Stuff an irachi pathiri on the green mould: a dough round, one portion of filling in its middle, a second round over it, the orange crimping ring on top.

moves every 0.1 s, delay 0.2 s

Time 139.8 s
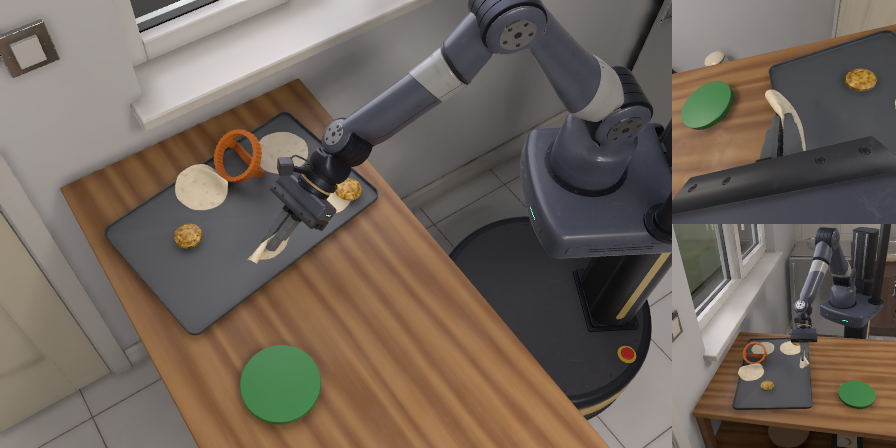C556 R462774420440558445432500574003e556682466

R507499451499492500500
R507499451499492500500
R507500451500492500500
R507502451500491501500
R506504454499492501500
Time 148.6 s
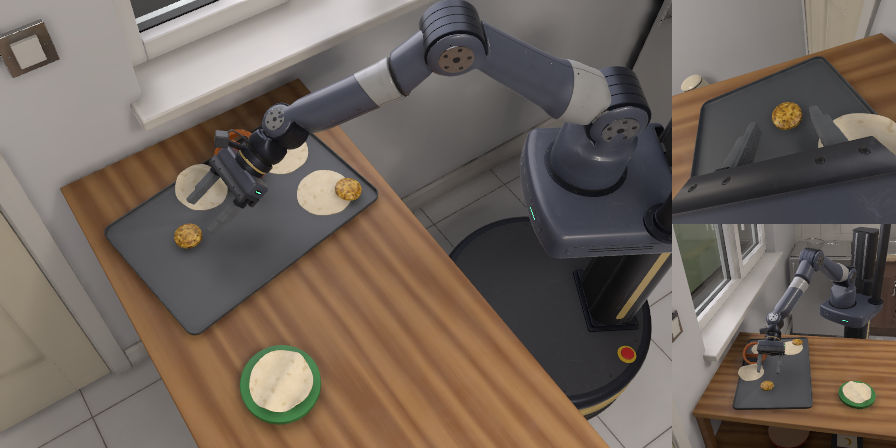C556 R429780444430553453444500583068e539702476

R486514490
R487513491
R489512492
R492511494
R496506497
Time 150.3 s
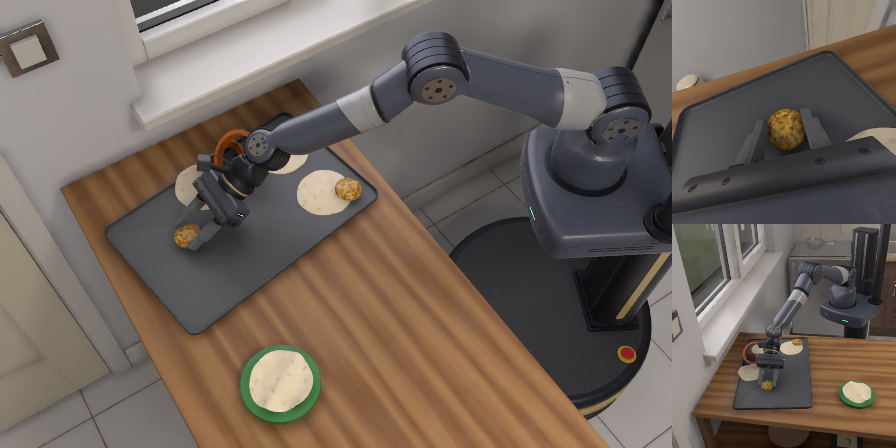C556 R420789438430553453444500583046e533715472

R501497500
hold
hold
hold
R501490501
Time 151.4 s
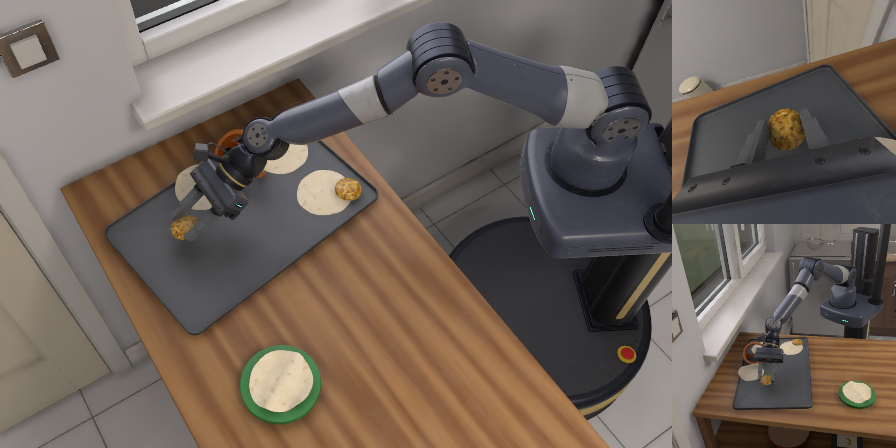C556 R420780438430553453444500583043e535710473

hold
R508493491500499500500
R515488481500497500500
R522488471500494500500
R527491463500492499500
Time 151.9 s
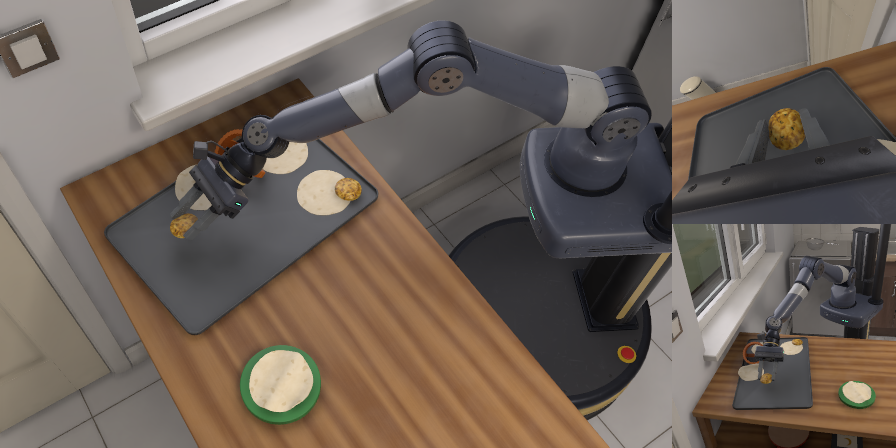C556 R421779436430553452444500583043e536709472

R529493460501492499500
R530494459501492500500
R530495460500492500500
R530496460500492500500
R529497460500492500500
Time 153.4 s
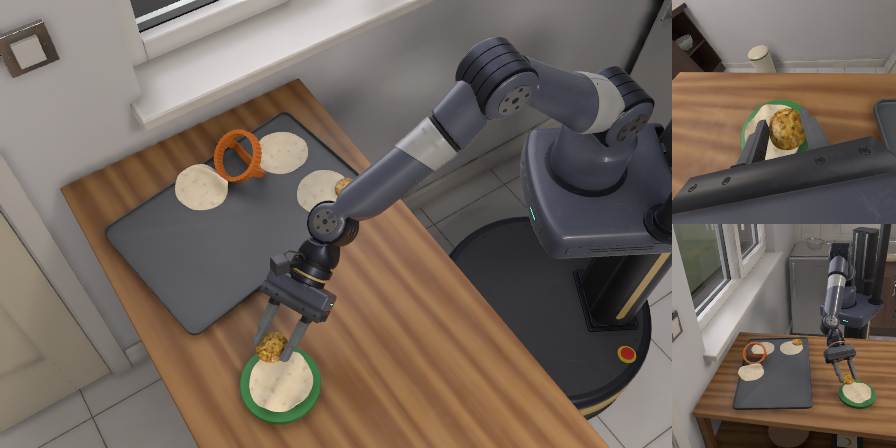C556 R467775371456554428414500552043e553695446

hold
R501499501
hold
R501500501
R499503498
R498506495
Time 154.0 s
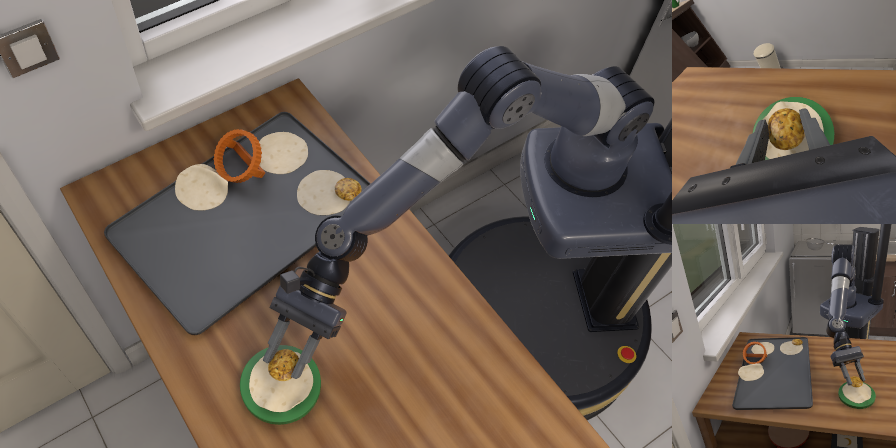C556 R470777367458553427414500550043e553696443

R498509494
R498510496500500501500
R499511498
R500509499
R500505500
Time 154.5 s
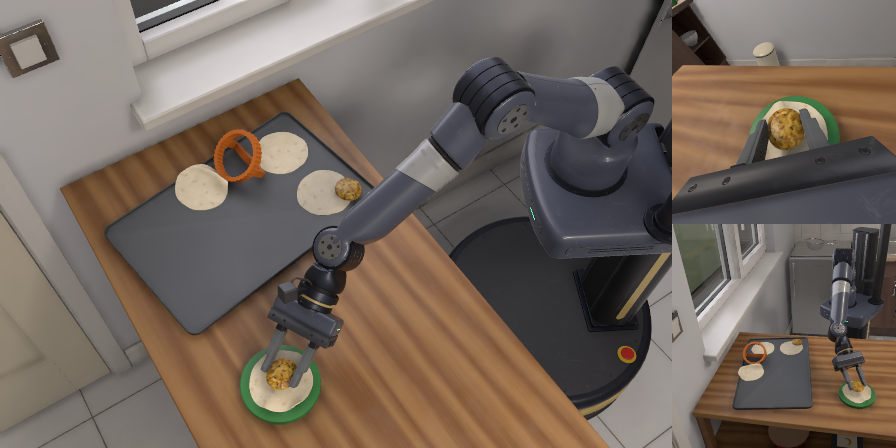C556 R469782364458553427414500550043e551700441

R500501501500500500522
hold
hold
hold
hold
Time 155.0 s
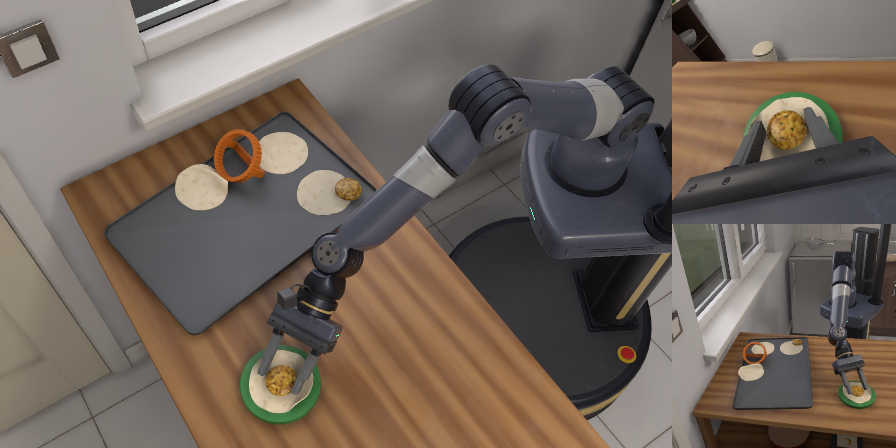C556 R468785364457553427414500550059e550702440

hold
R501488508500502500500
R501477517500504500507
R502475530501510499500
R502479542502515496500
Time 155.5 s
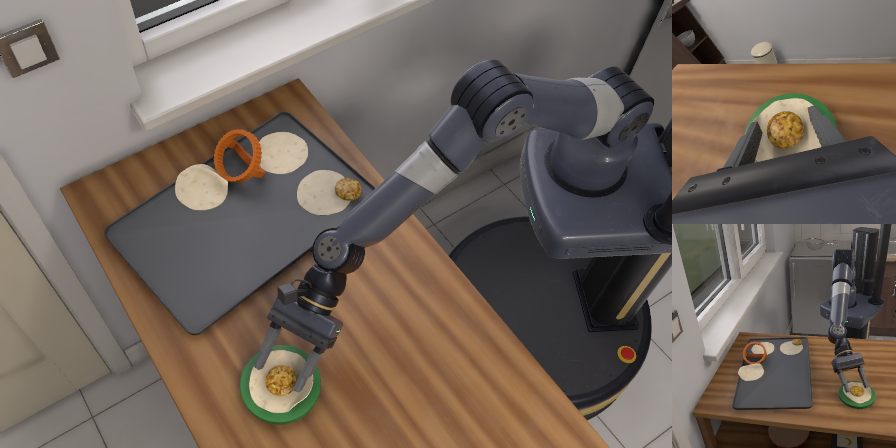C556 R468781366456553428415500552065e551700441

R503484549502518495500
R502488553502519496500
R503491554503519496500
R503493555502519496500
R503495554502519498500
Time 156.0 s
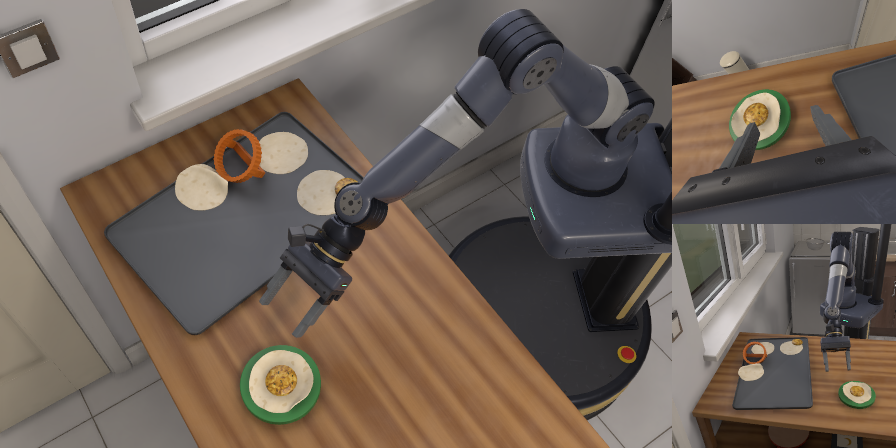C556 R469772390441559445434503575072e560685450

R503497554502519498500
R503497556501520498500
R504498556501520499500
R504500556501520500500
R504501555501519501500
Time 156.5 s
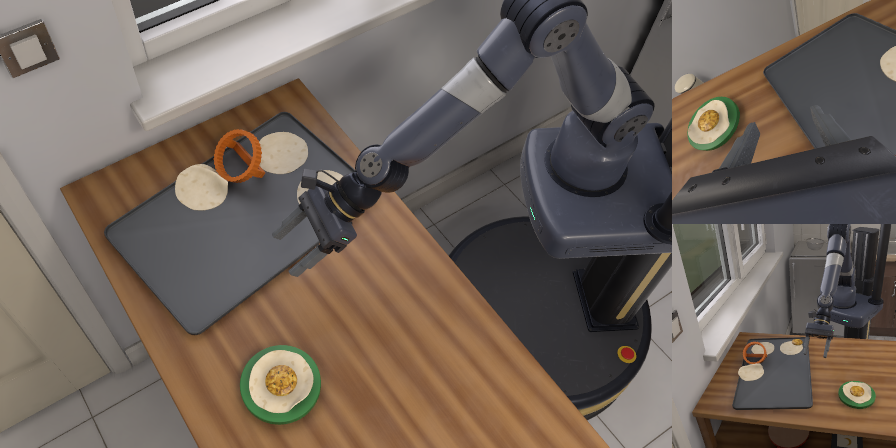C556 R470770420428563471465504594072e567675459

R503502556501520501500
R503502556501520501500
R504503555501519502500
R504503555501519503500
R503505554501519503500
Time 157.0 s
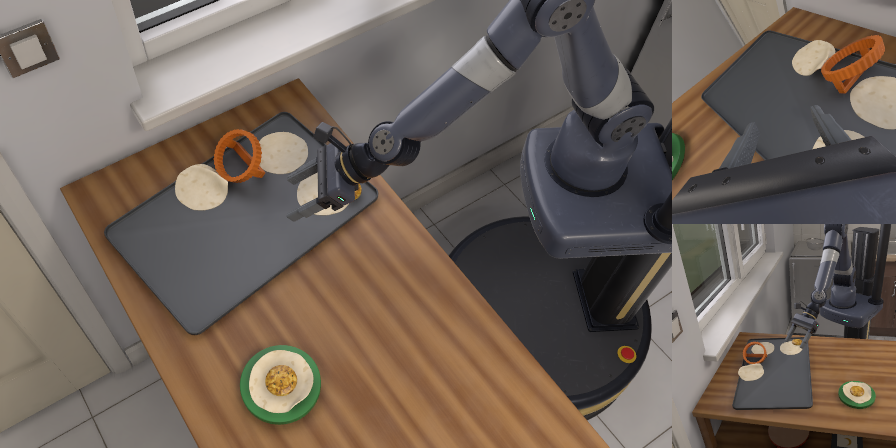C556 R472771450422562500501502600072e570672465

R503507553502519503500
R502510552502519502500
R501512546502516502500
R500514534501511501500
R499514521501506499500
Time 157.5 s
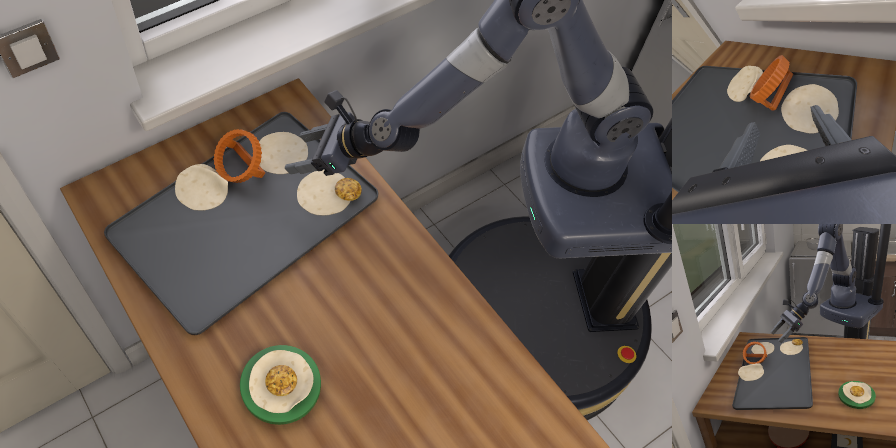C556 R473775478424558528535501593072e567673471

R499508510
hold
hold
hold
hold
R494503504
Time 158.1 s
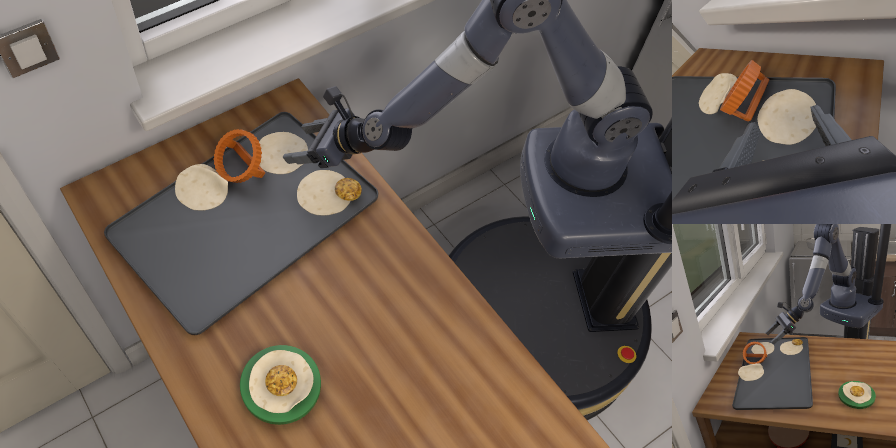C556 R472780486427558535543500590072e562677473

R487508507
R483512509
R483512509
R488512506
R492511504
R496506502
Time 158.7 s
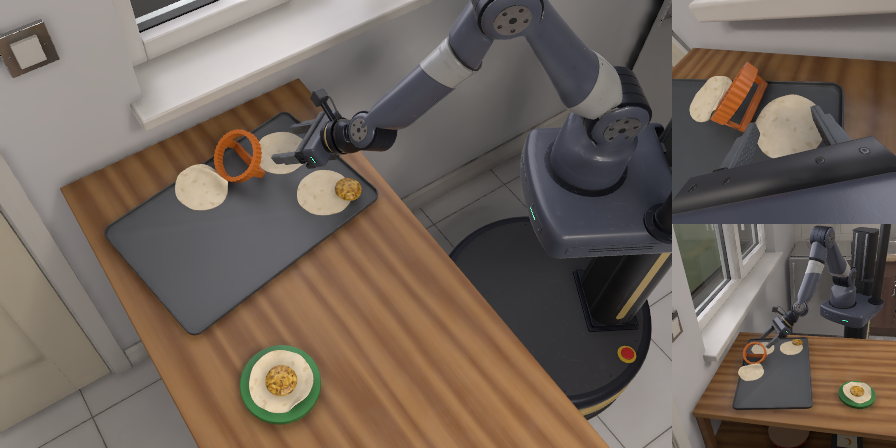C556 R465784490427558535543500590072e556682474

hold
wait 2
R501500501
hold
R501502501
R501503500
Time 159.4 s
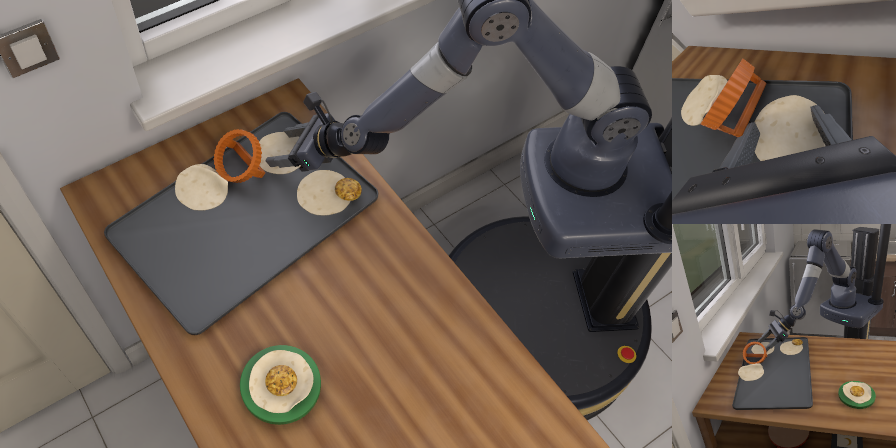C556 R463788491427558535543500590072e553685474

R501503500
R501503500
R501503501
R501499501
hold
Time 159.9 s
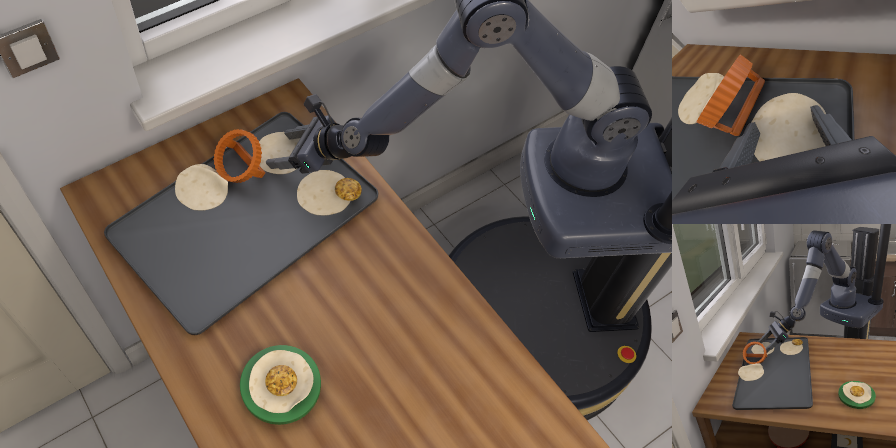C556 R463789491426558535543500590072e552686474

hold
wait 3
R500501500
R500503500500501500460
R501503500500500500460
R501503501500500499460
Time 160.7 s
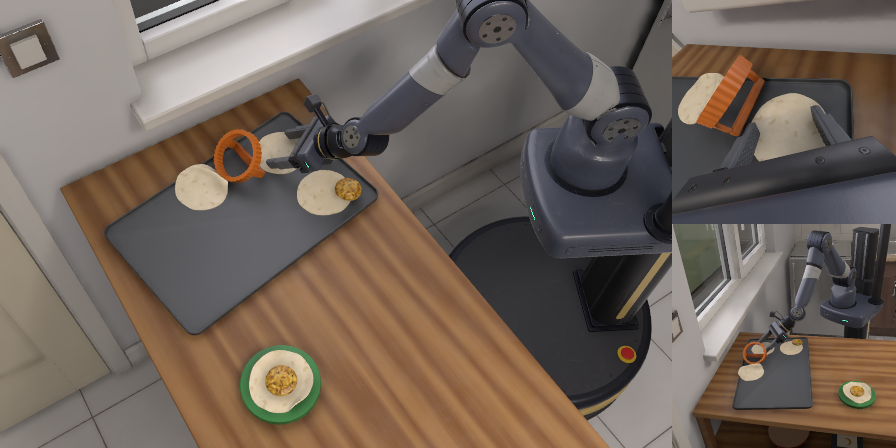C556 R462789491426558535543500590072e552686474

R502503502500500499460
R502503502500500499460
R502503502501500499490
R501503502501501499490
R501502502500501499490
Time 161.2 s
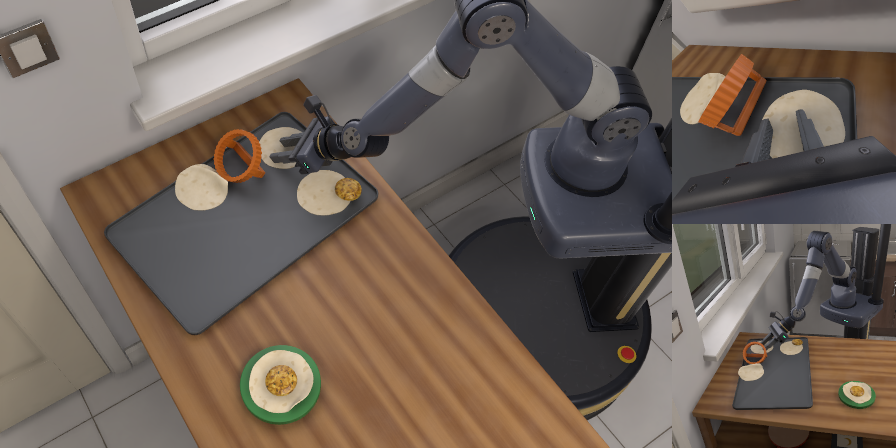C556 R462789490426558534543501590030e552686474

R501502502500500499490
R502501502500500499494
R502501502500500499494
hold
hold
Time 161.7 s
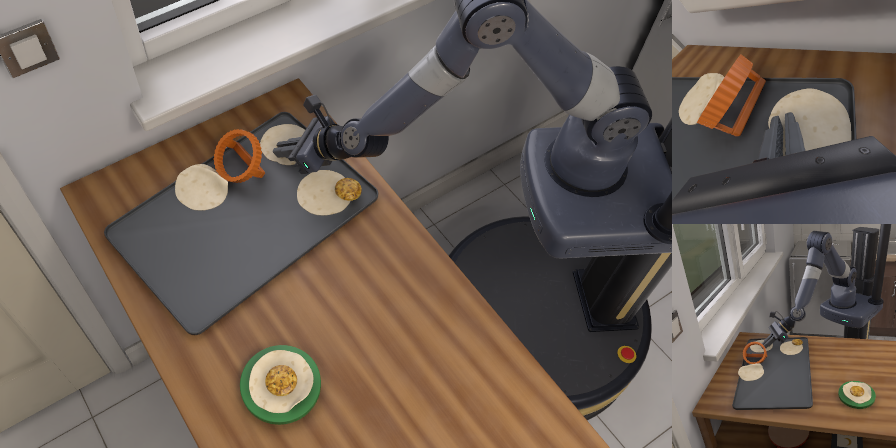C556 R462789490426558535543500590002e552686474

R501500501
R501498501
R501488501
R501477501
R501474501
R501478501
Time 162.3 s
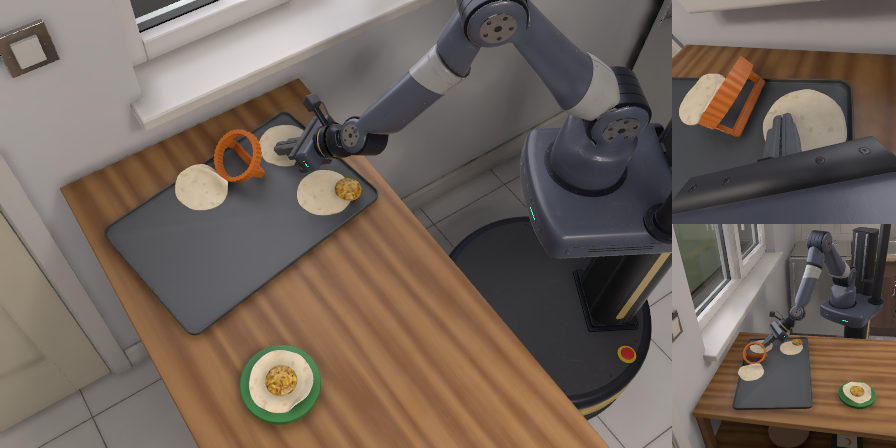C556 R462787491427558535543500590001e553684475

R501487500
hold
hold
hold
hold
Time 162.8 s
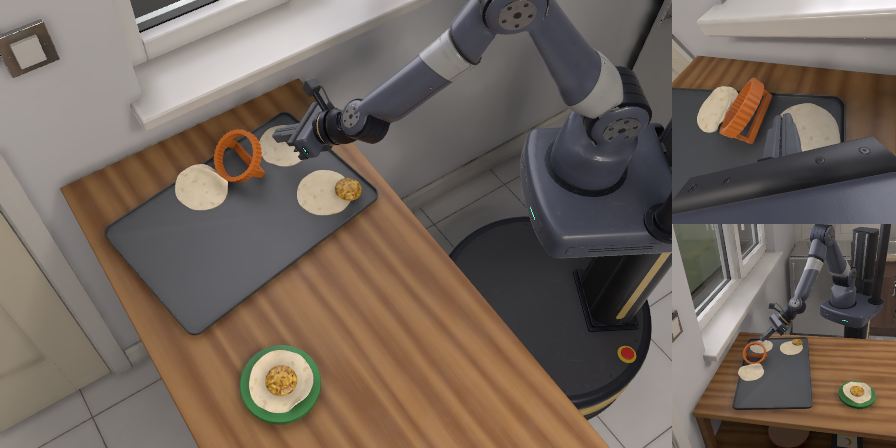C556 R463779491427558535543500590001e558679475

R502504504500500500540
R503509507500500500540
R503510507500500500540
R503510506500500500540
R503511506500500501540
R502511506500500501540
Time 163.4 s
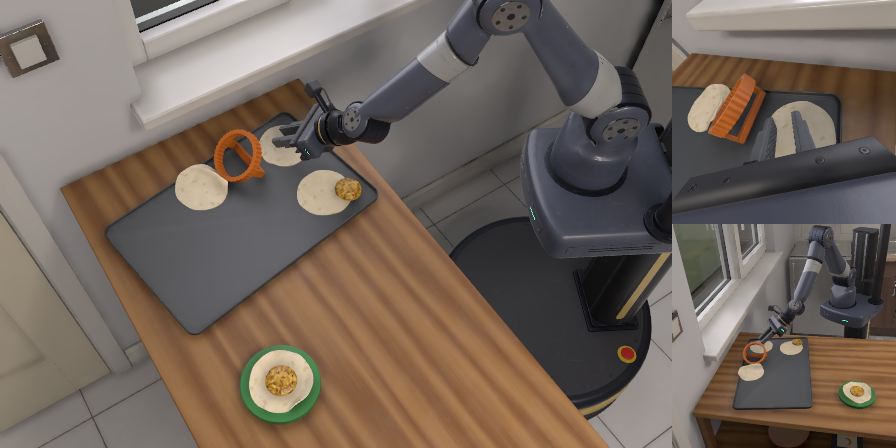C556 R463782493427559535543500590027e556681476

R502511504
R502511503
R501508502
R501505501
R501503500
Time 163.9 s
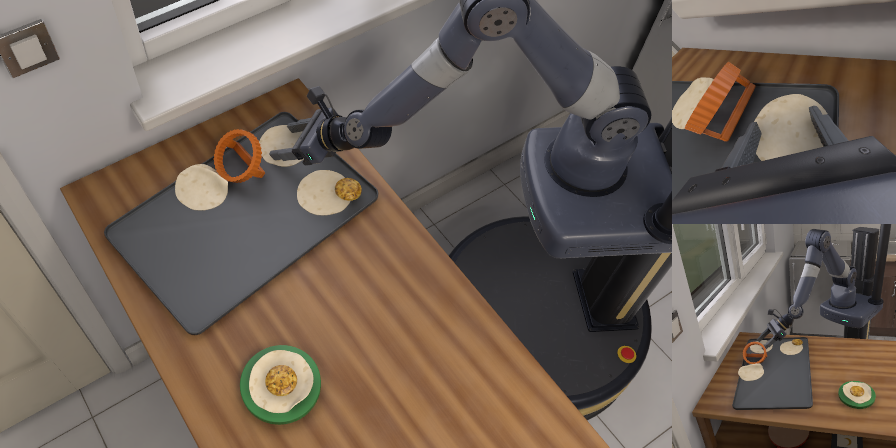C556 R464789495427558535543500590072e553684477

R501504500
hold
hold
R501504500499500499500
R501504500498500499500
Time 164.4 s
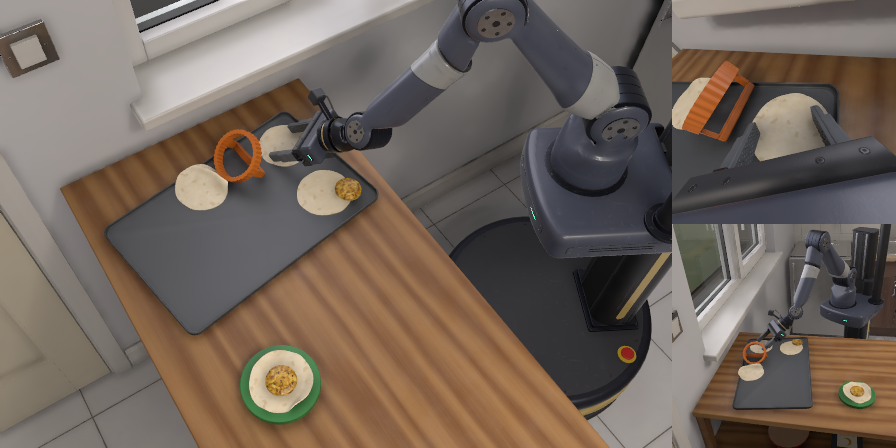C556 R464789495426557535543501590072e552685477

hold
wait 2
R501504500500500499490
R501504500500500499490
R501504500500500499490
R502504501500500499490
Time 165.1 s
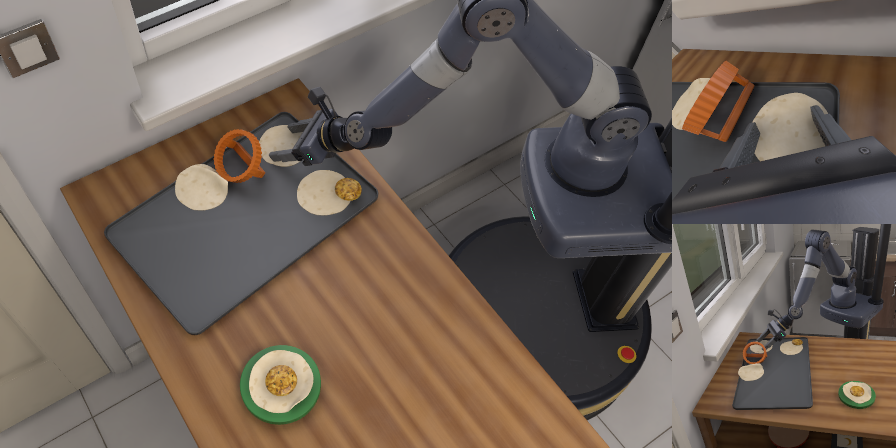C556 R464789495426558535543502590071e552685477

R502504501500500499490
R502504501500500499490
R501504501500500499490
R501504501500500498490
R502504501500500498490
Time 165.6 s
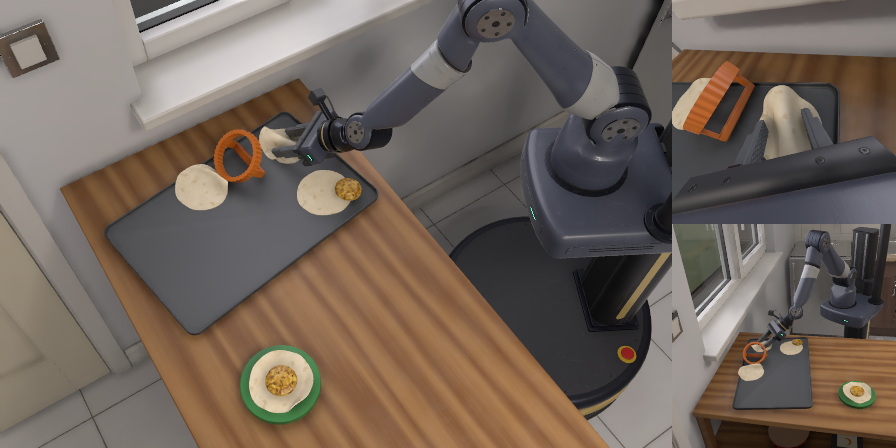C556 R464789495426557535543502590044e552685477

R502504501499500499490
R502504501499500499490
R502504500500500499490
R501504500500500499490
R501504500500500499492
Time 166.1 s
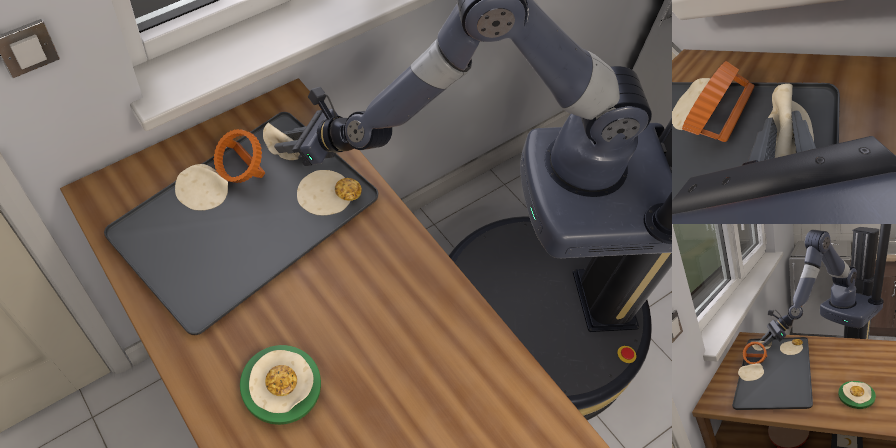C556 R464789495426557534543502590023e552685477

R502504500500500498493
R502504500
R501504500499500499495
hold
hold
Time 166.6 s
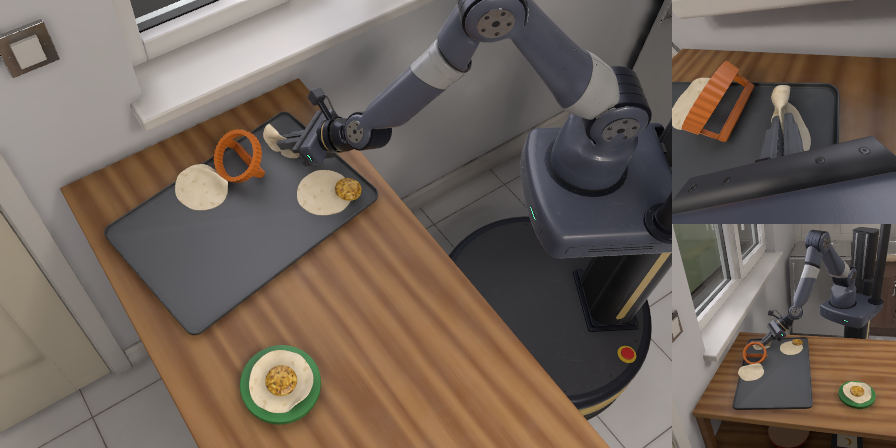C556 R464789495426557535543501590004e552685477

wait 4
R502503500
hold
hold
R501502500
hold
R501501500
R501500500
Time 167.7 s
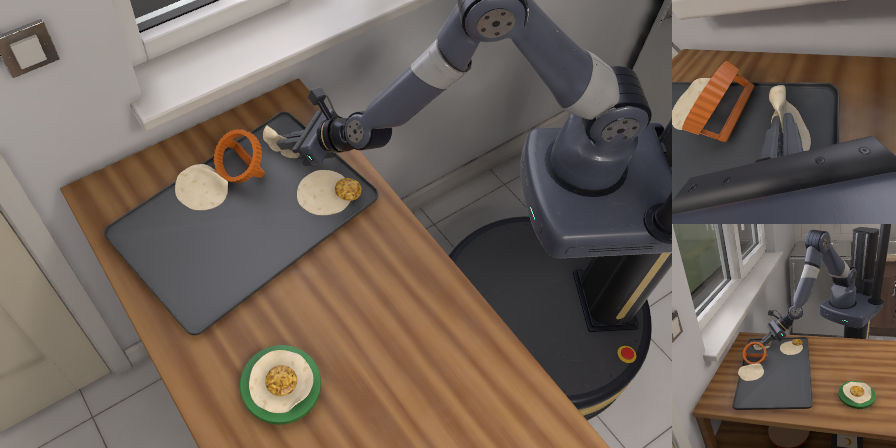C556 R464789495426558535543501590003e552685477

R501498500
R501488500
R501477501
R501474501
R501479500
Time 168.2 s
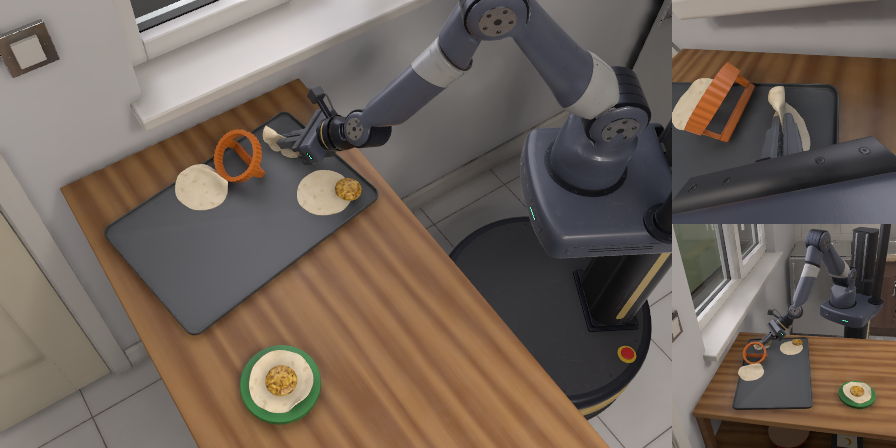C556 R464787495426558535543501590003e553684477

R501487500
hold
hold
hold
hold
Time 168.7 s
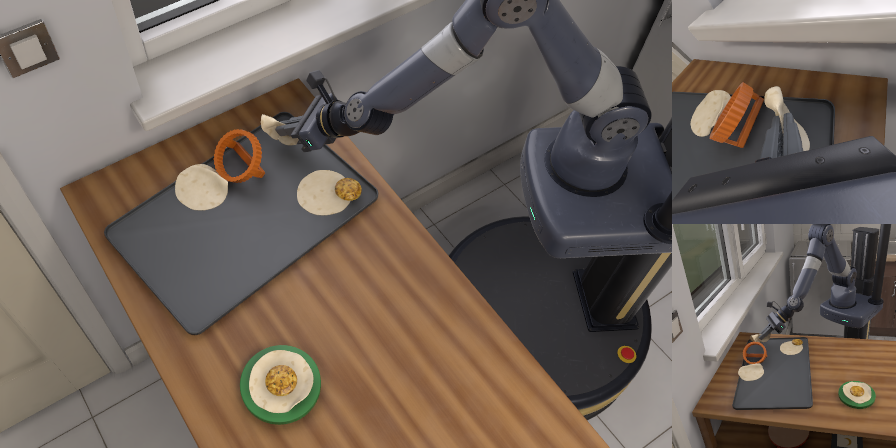C556 R464779495426558534543501590003e559679478

hold
R501486497
R501472491500499500500
R502464478500497499500
R502465467500494499500
R502469457500492499500
R503475451500491499500
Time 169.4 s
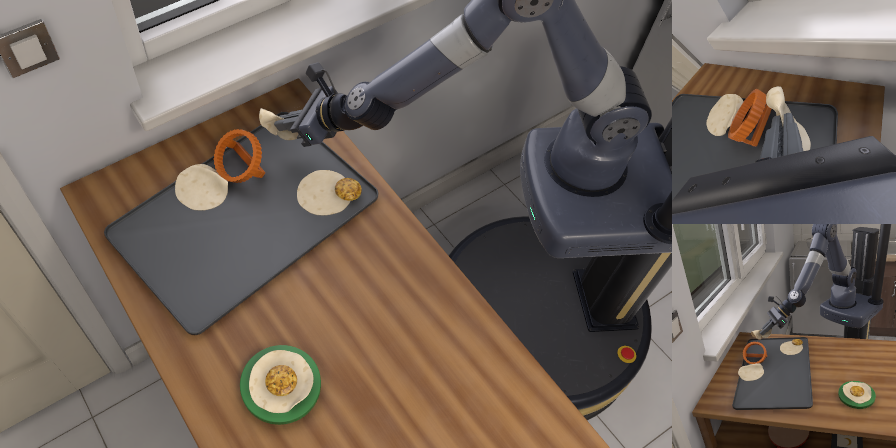C556 R464769490426559533541501591003e565674476

R503481448500491499500
R503486447499491499500
R503489446499491499500
R503492447500490499500
R503494446500490499500
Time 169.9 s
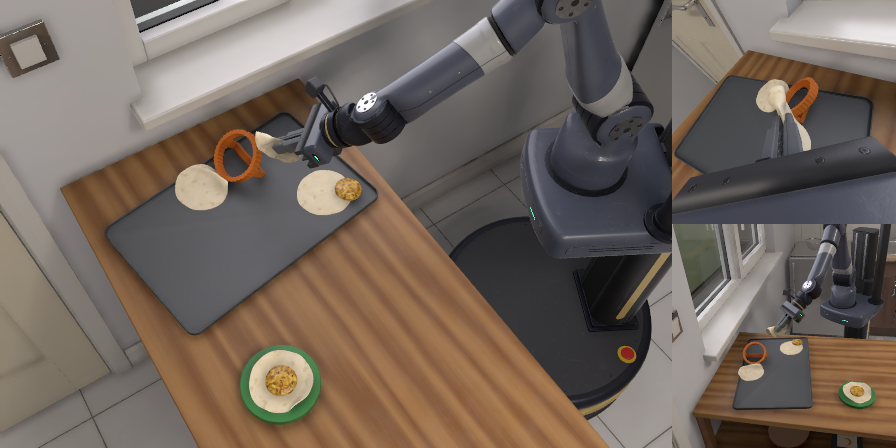C556 R466756463423560521527501596003e574669468

R503496445500490500500
R504498446500491500500
R504499445499490500500
R503501445499490500500
R503503446500491501500
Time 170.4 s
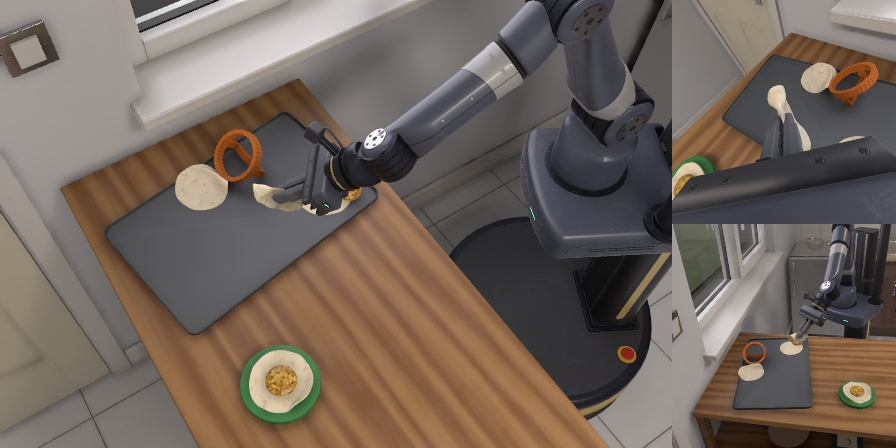C556 R467754433421561508510500600003e575670459

R504504445500491501500
R504506445500490501500
R504508447499490501500
R504510446499490501500
R504513448500491501500
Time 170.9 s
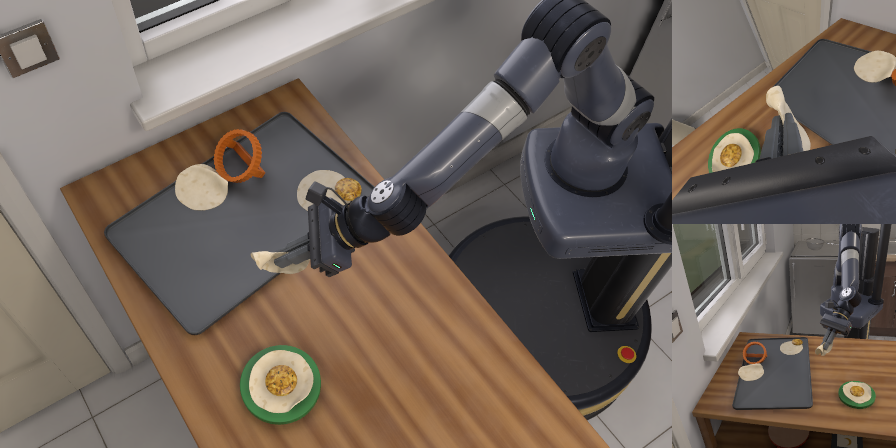C556 R469756402420560494492500600003e573676448

R504517451500491501500
R504522455500492501500
R503526460499493501500
R503525473499496501500
R502521487
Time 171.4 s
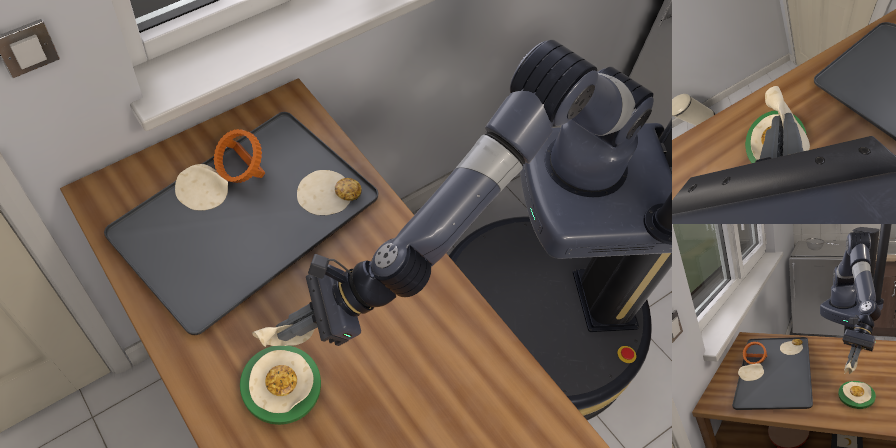C556 R470765374422559481476499597003e569687434

R501511496
hold
hold
hold
hold
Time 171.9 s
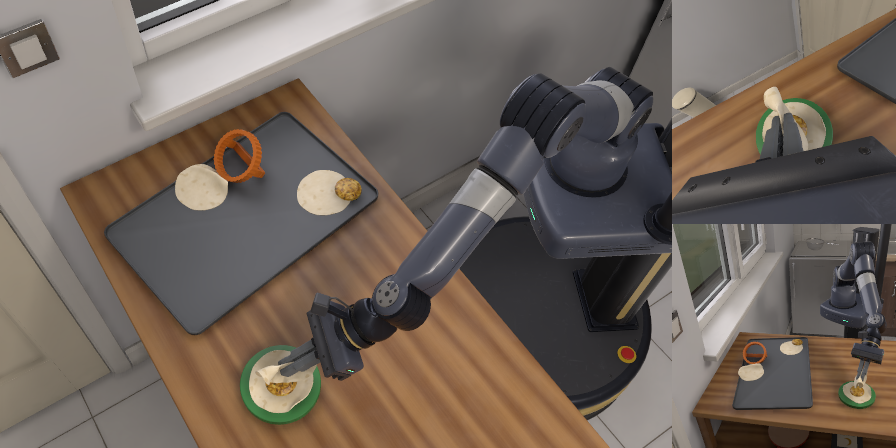C556 R471774365422558478473500596003e566694428

R498502501
R496506500
R495508500499499500500
R496508500
R497509500
R498509499
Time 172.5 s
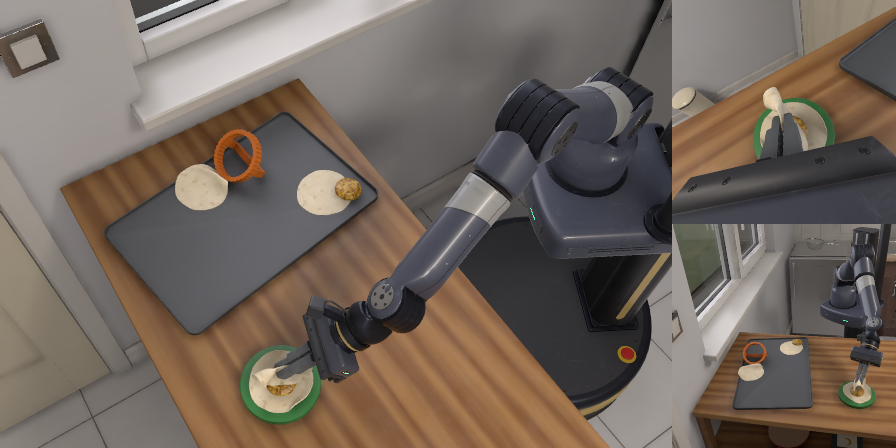C556 R469777365422558477473501596003e565696428

R499509500
R500509501500500500512
R500505501
R501503501500500500524
R501504501
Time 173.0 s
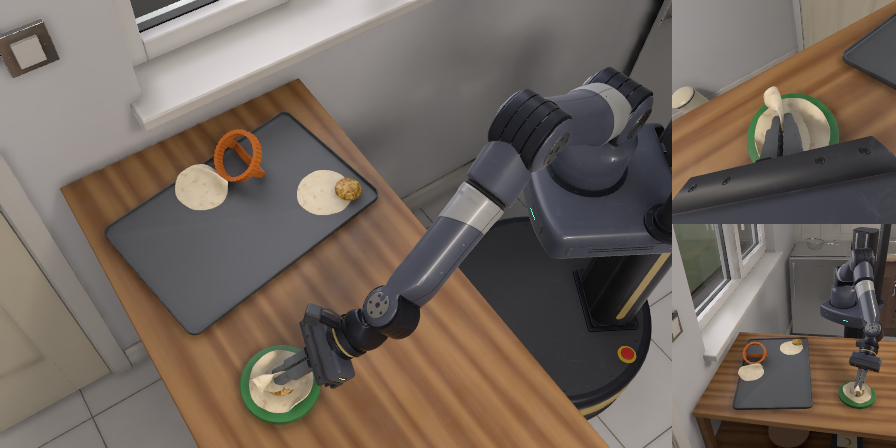C556 R468782365422558477473501596008e563700426

R501504501500500500514
R501504501
R501504502500500499507
R501505502
R501505502500500499508
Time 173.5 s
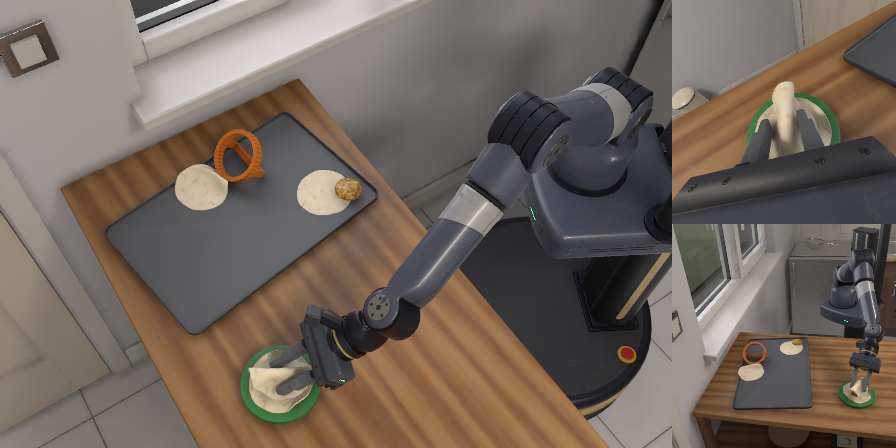C556 R468782364422558477473501596040e563701426

R501506502
R501506502500500500506
R501505501
R501503500500500499505
R501502501
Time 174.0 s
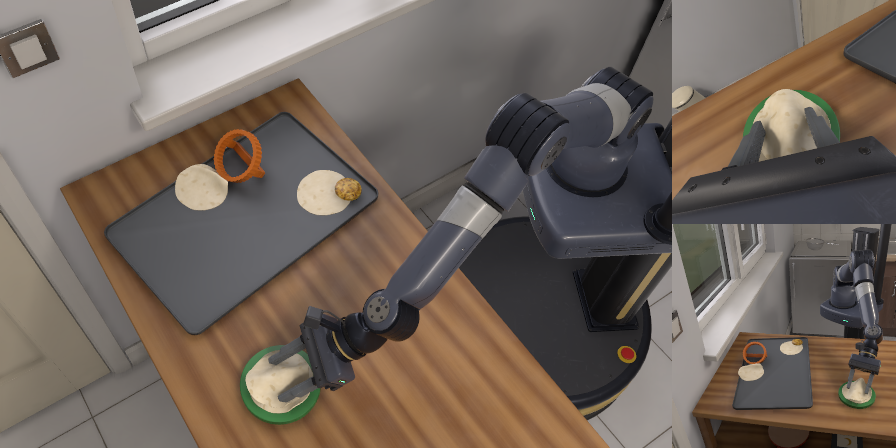C556 R468785365422558477472501596056e562702426

R501502501499500500511
hold
R501503501
hold
hold
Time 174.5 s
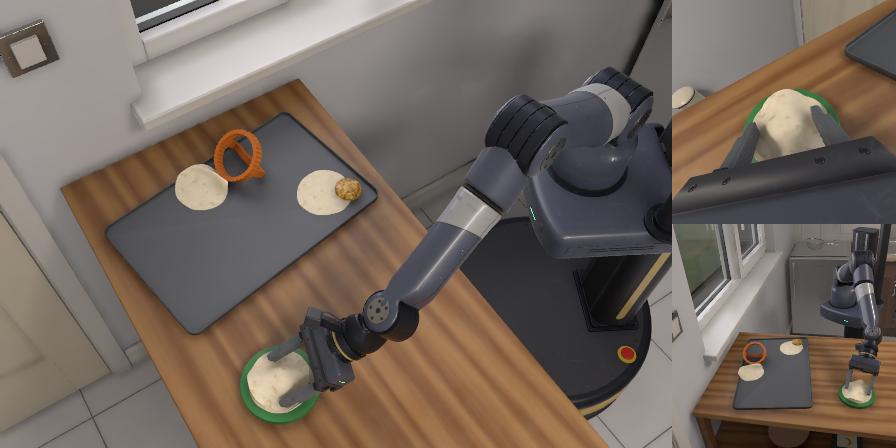C556 R468785365422558477472501596072e562702425

R501502501
R501501501501500499500
R501497501
R501494501
R501494501
hold
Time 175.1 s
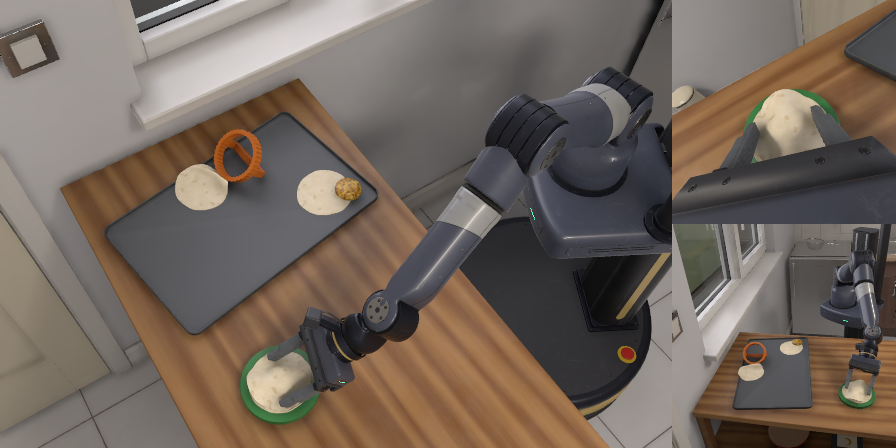C556 R468785365422558477472501596072e562702426

hold
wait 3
R500486505499501501500
R500473512498501502538
R499466524498497501500
R498468536499494500500
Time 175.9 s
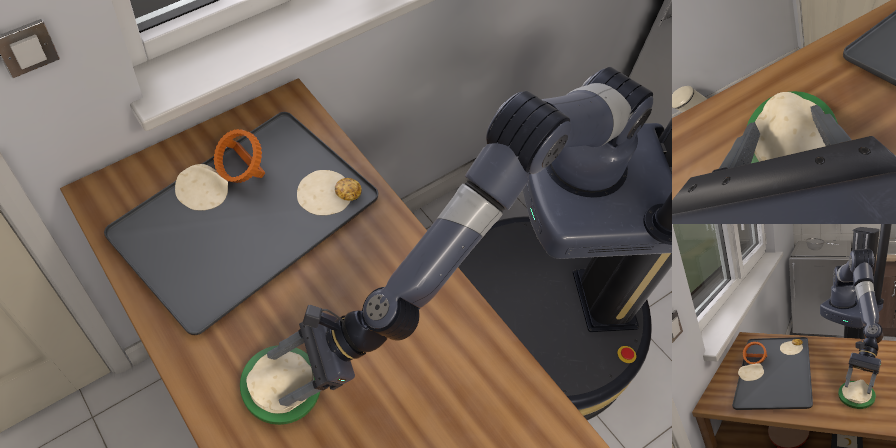C556 R467782365422558477473501596072e563700426

R498473544499493499500
R498480546500493499500
R497483549499493500500
R497487549499494500500
R497489552499495501500
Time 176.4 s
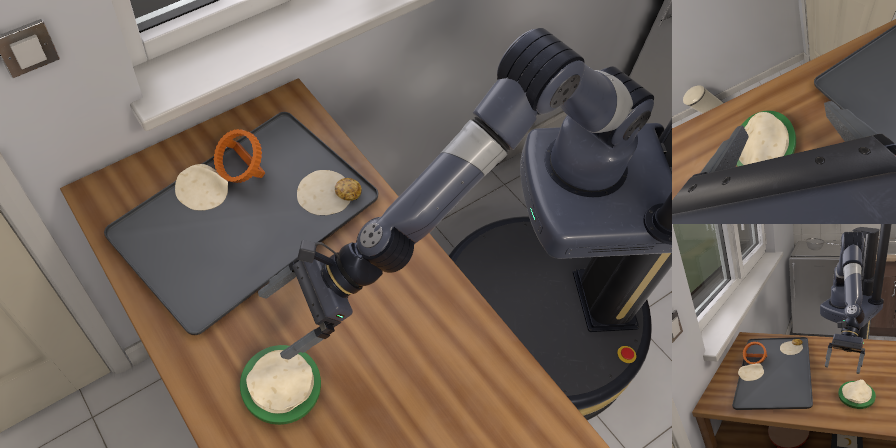C556 R466767385424557469464503593110e566684443

R498492551498496501500
R497493552498496502500
R496494553498497503500
R496496551498498504500
R496497552497498504500
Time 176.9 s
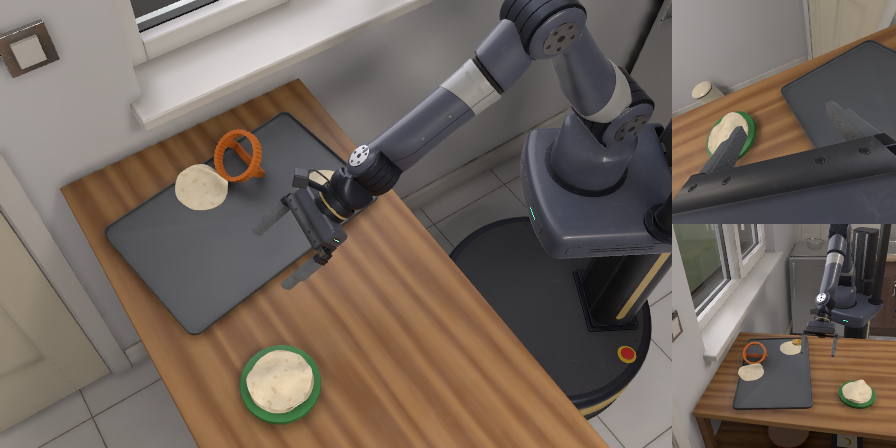C556 R464761413426554460455504589110e567675460

R495498552497498504500
R495500552498499505500
R495502553498499506500
R494503551497499506500
R494505551497500507500
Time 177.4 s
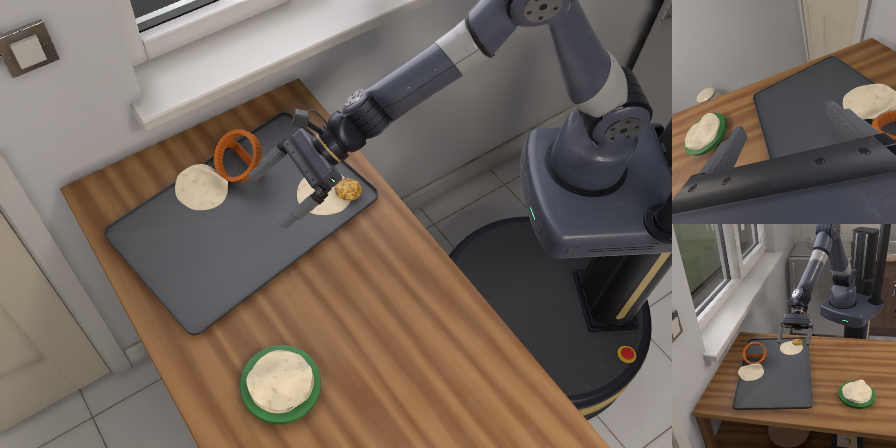C556 R462760441424546455451504587110e565674474

R494506551497500507500
R493509551498500508500
R492513548498501509500
R491519544498501508500
R491524538498501506500
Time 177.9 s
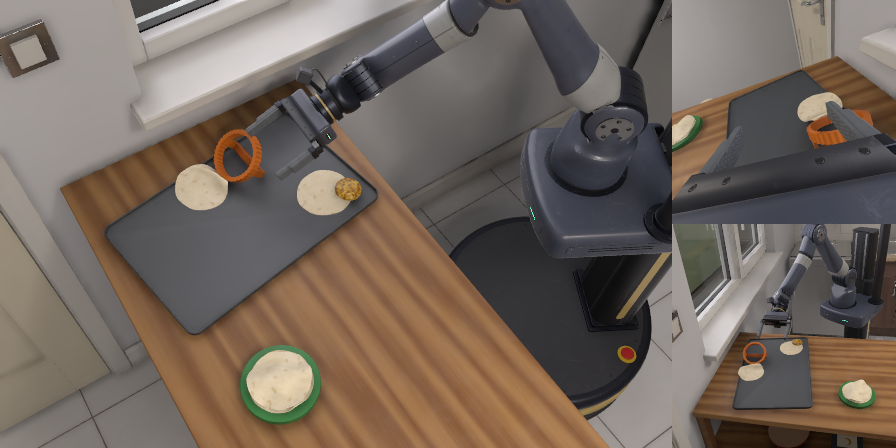C556 R458763469419533452450501586110e558680490

R492523524
R494521512499501499500
R498512503
hold
hold
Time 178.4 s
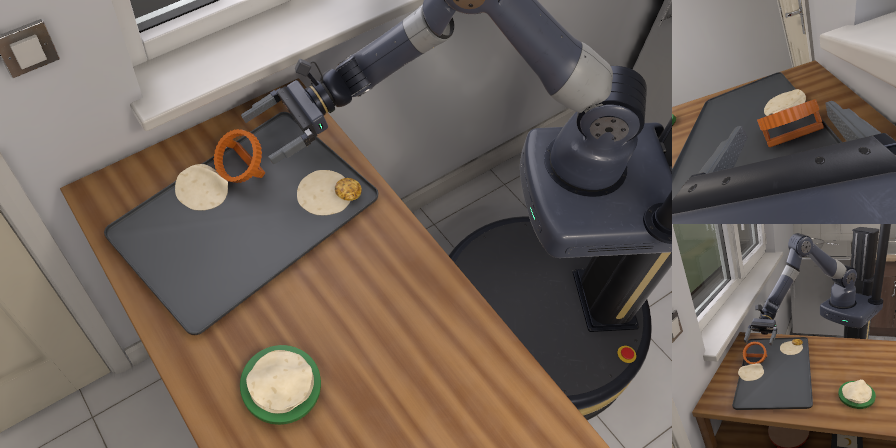C556 R453775486416525452451500587110e548692501

hold
hold
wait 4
R495504496
R488508492
R484510490
